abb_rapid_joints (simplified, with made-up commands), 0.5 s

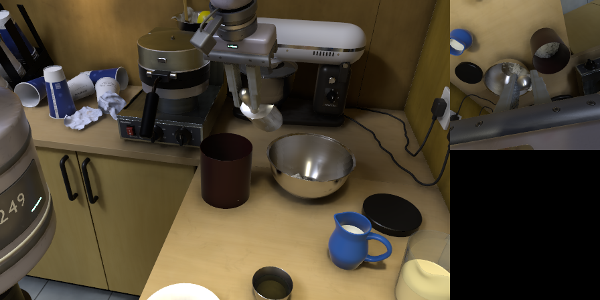R joints -19 32 102 15 42 88, 497 231 1101, 10 31 -95, -98 19 -5, 21. Torso joints 271. Camera 585 -388 1392, -17 82 -54, 98 21 1
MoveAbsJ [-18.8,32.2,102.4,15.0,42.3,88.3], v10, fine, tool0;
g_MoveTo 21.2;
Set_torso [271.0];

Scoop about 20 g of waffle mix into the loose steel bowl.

MoveAbsJ [-22.9,41.2,81.8,-6.0,50.9,98.0], v200, fine, tool0;
g_MoveTo 12.7;
